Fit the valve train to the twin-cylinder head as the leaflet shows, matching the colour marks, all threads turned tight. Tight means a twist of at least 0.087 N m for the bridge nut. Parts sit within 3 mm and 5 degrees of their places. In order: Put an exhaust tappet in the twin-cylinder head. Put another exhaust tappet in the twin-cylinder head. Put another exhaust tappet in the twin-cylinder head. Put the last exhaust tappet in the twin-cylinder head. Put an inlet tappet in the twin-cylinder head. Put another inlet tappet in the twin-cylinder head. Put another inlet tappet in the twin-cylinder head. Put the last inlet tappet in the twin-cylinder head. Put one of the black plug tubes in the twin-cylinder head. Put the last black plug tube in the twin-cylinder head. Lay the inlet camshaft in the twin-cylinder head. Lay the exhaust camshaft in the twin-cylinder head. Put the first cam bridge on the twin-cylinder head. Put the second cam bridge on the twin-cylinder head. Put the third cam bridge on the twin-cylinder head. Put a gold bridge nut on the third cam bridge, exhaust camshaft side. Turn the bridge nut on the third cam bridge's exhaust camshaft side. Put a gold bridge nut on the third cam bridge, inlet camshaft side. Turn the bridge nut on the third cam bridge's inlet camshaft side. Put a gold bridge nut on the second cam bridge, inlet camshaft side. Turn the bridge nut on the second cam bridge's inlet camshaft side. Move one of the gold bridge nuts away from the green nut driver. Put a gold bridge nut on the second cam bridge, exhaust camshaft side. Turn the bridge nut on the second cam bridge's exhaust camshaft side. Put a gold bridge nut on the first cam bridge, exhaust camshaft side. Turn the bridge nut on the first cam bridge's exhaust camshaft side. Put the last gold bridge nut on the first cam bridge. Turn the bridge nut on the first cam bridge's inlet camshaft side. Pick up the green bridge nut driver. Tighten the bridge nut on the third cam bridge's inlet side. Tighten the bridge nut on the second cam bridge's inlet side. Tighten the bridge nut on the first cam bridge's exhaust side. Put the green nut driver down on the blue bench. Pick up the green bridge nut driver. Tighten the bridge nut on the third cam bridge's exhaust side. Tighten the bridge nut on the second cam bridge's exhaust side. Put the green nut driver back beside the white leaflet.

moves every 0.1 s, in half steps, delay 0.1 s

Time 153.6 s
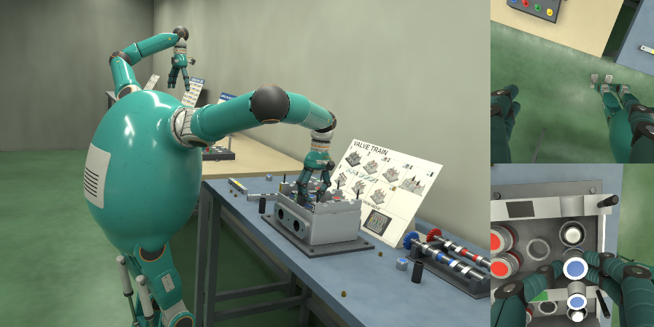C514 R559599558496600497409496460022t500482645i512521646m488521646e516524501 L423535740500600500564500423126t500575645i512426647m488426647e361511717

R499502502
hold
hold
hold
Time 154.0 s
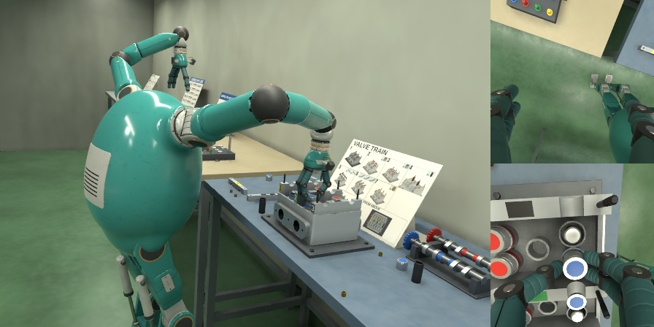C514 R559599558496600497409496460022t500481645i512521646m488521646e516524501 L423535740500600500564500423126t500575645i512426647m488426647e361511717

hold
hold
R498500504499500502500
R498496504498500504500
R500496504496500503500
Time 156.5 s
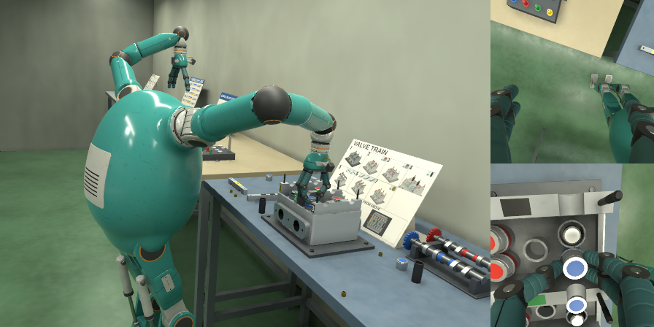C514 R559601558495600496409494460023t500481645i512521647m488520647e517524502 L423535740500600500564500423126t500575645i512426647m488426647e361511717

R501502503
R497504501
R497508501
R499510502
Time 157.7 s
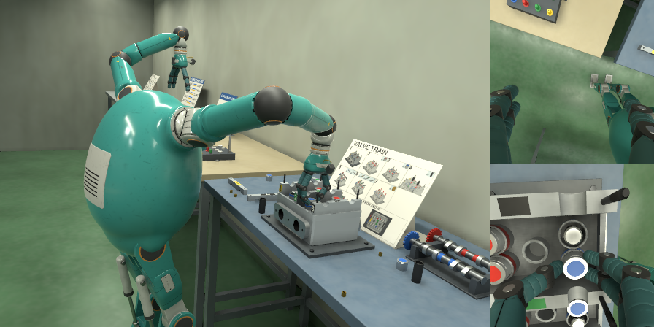C514 R559602558495600496409494460023t500481645i512521647m488520647e518525502 L423535740500600500564500423126t500575645i512426647m488426647e361511717

R500500500500498500500t500503499i500497499m500498499
R500500500500494500500t500500501i500500501m500501500
R499500502502494501500t500499500i500502500m500502500
R499494502502496501500t500497500i500503500m500503500
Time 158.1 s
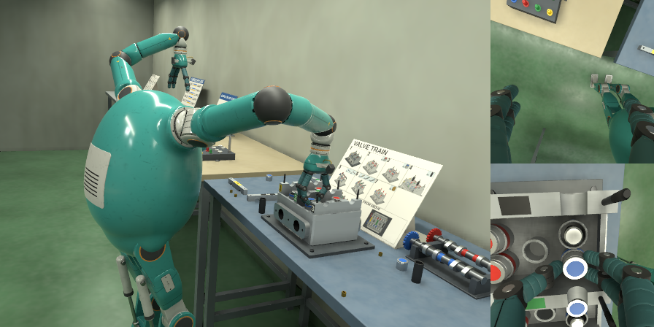C514 R559602558495600495410494458024t500481645i512522647m488521647e518525502 L423535740500600500564500423126t500575645i512426647m488426647e361511717

R498468499t500496499i500504499m500504500
R500440500t500500499i500499500m500499500
R500418500t500495500i500504500m500505500
R498408499t500495501i500503500m500504500
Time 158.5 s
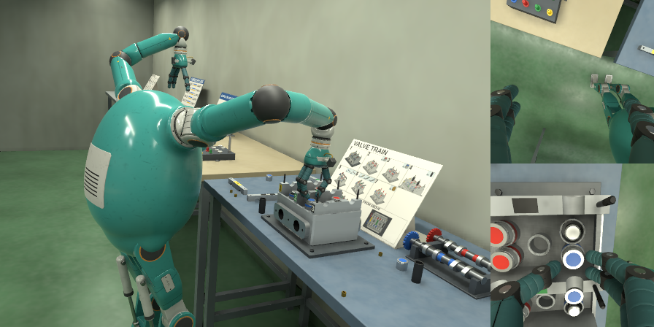C514 R559595558495600496410494456030t500478645i512525647m488524647e516524502 L423535740500600500564500423126t500575645i512426647m488426647e361511717

R501426498i500503500m500504500 L500500500
R500456500
R500482500t500498500
hold
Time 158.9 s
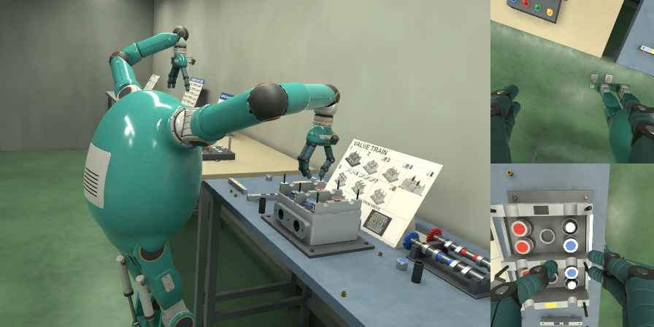C514 R559579558495600496410494456037t500473646i512527647m488527647e515522501 L423535740500600500564500423126t500575645i512426647m488426647e361511717

R500500500
hold
B500500501
B501498508
B503495520
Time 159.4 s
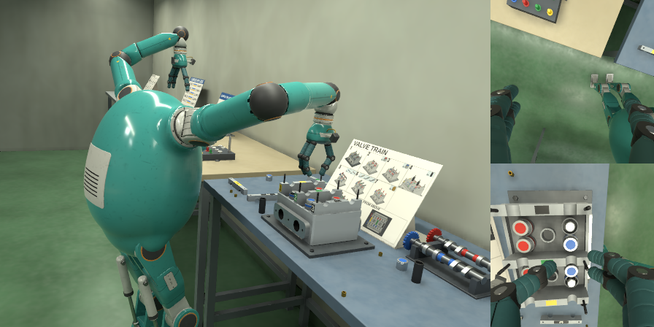C514 R559578559495600496410494456039t500472646i512527647m488527647e515522501 L423535740500600500564500423126t500575645i512426647m488426647e361511717

B505491535
B508488547
B510486558
B510485566
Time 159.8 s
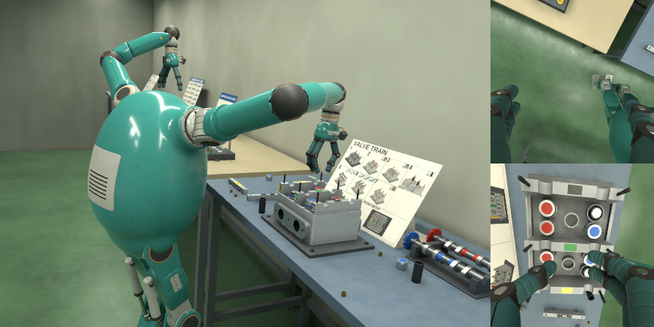C514 R568578573495600495416494446039t500472646i512527647m488527647e529522509 L411535737500600500573500431126t500575645i512426647m488426647e354511709

B511483571
R500500500500498500500 B511483571
B511483570
B510485565
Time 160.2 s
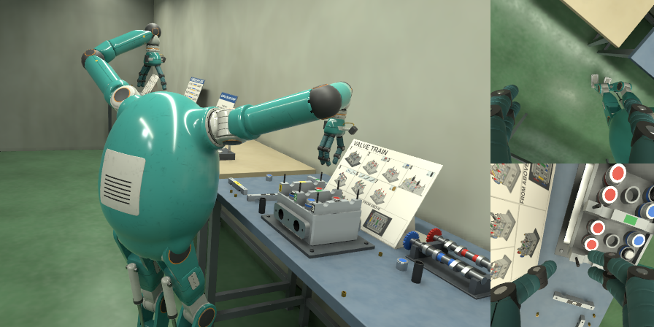C514 R580578602496600494430493428039t500472646i512527647m488527647e555522531 L391535728501600500586500449126t500575645i512426647m488426647e342512689

B509486557
B508489547
B506492535
B503495520
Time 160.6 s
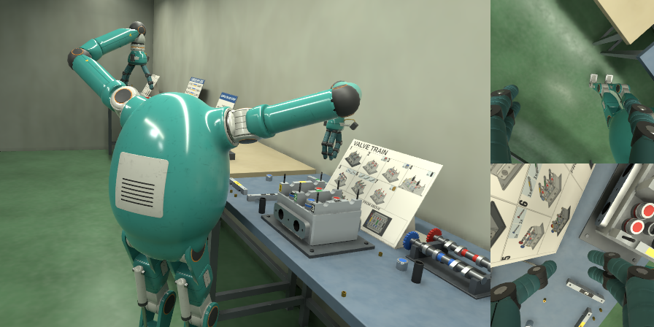C514 R585579626497600494443493418039t500472646i512527647m488527647e573523553 L378535719500600500593500463126t500575645i512426647m488426647e335512671

B501498507
hold
hold
hold
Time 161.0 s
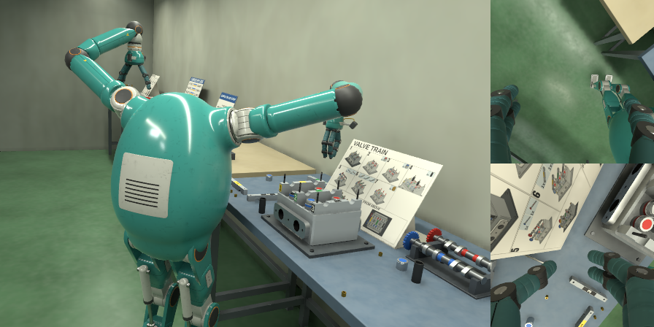C514 R585578629497600494445493417039t500472646i512527647m488527647e576522558 L376535718500600500594500465126t500575645i512426647m488426647e334511667

hold
hold
hold
R488498518500504500500
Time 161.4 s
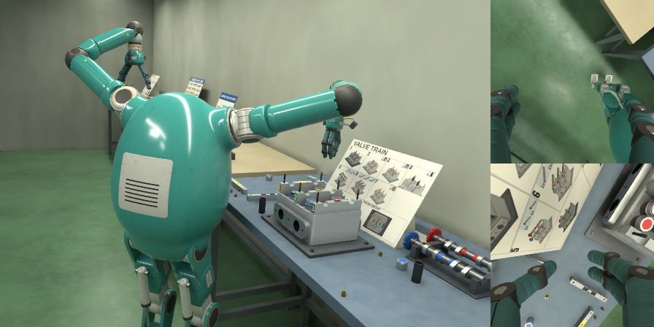C514 R585579629497600494445493417039t500472646i512527647m488527647e576522558 L376535718500600500594500465126t500575645i512426647m488426647e334511667

R476500540500510500500
R466512564501516497500
R456522581501522497500
R450528587502526499500
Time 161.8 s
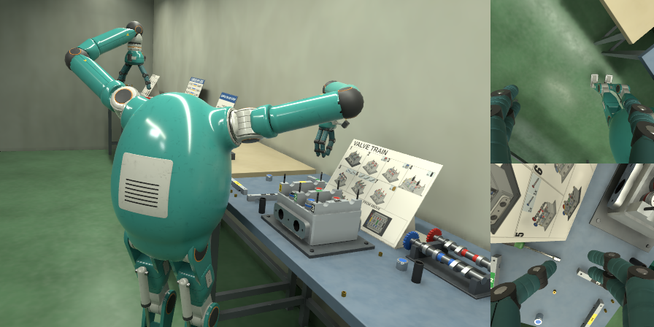C514 R579580639498600494437494422039t500472646i512527647m488527647e579525565 L376535718500600500594500465126t500575645i512426647m488426647e334511667

R451530589502528499500
R452532586502528499500
R452534586502528496500
R452536586502528496500e501524591
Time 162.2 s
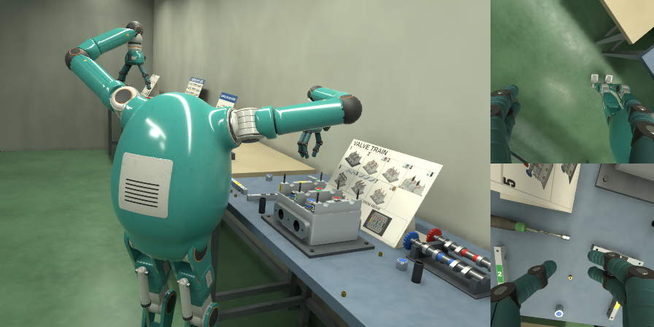C514 R568587658498600495422495437039t500472646i512527647m488527647e584532585 L376535718500600500594500465126t500575645i512426647m488426647e334511667

R452536586503528498500
R452536586503528498500
R451538584502528499500
R451538584502528499500
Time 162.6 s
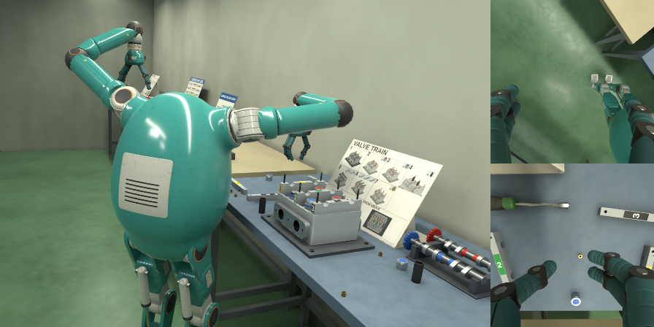C514 R557595677499600497411498455039t500472646i512527647m488527647e583538606 L376535718500600500594500465126t500575645i512426647m488426647e334511667

R454540585503528498500
R454542585504528499500
R452540583504528499500
R452542583503526498500e452522579
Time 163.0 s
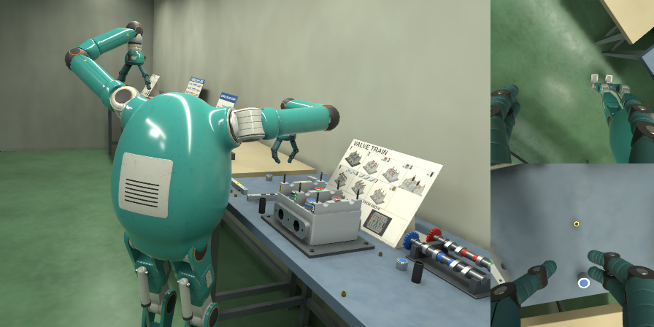C514 R546604696499600498403499475039t500472646i512527647m488527647e576545625 L376535718500600500594500465126t500575645i512426647m488426647e334511667

R454544582503524498500e447520575
R459544571502518499500
R467542559503512501500
R482538534503506501500
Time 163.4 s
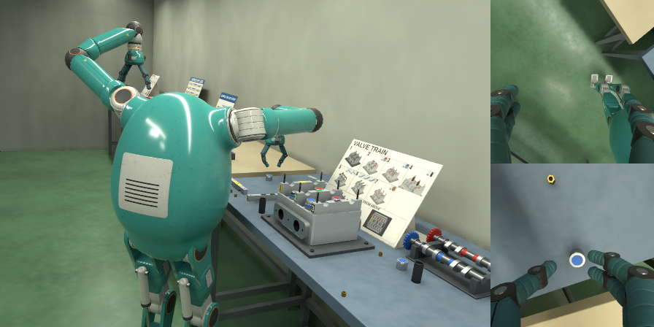C514 R536614713500600499400500491039t500472646i512527647m488527647e565550642 L376535718500600500594500465126t500575645i512426647m488426647e334511667

R493534512
R499522503
hold
hold
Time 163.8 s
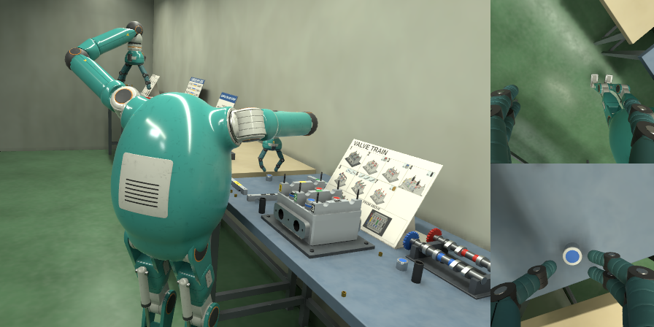C514 R535620716500600500400500493039t500472646i512527647m488527647e561554645 L376535718500600500594500465126t500575645i512426647m488426647e334511667

hold
R501516497
R501532497
R500534500
R500526500499500498500
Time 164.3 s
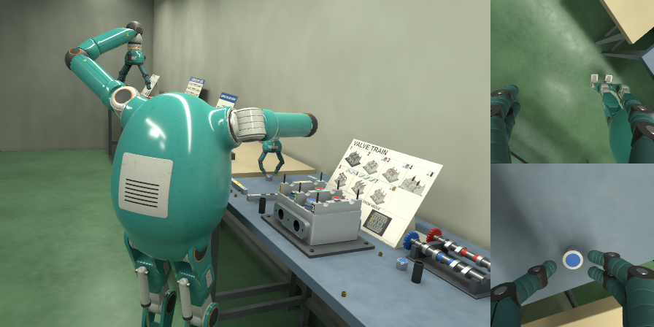C514 R535623715500600500400500493039t500472646i512527647m488527647e561556645 L376535718500600500594500466126t500575645i512426647m488426647e334511667

R500516500
hold
hold
Rt500504500i500495500m500495500
Rt500510500i500494500m500494500
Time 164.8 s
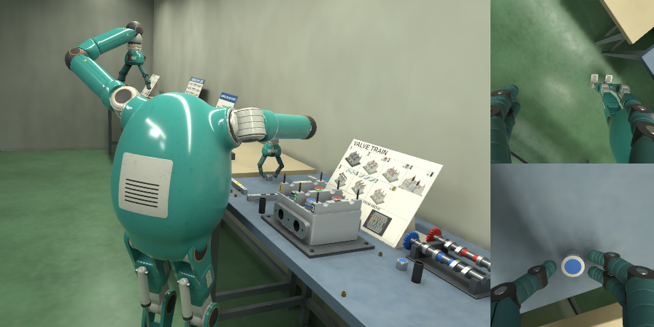C514 R535627715500600499400500493039t500472646i512527647m488527647e560558646 L376535718500600500594500465126t500575645i512426647m488426647e334511667

Rt500505500m500494500
Rt500505500i500494500m500494500
Rt500501500i500499500m500498500
Rt500505499i500497499m500497499
